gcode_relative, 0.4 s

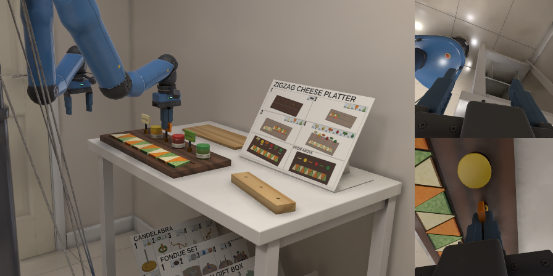R 490 110 86, 0 0 -100, 98 18 0, 7. L 252 462 92, 0 0 -100, 94 34 0, 85. Base. Camera -188 -1522 520, 45 86 -26, 89 -46 2

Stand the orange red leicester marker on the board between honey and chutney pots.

T1 G91 G1 X0.1 Y0.4 Z-2.7 A0.0 B0.0 C0.0 S35.9
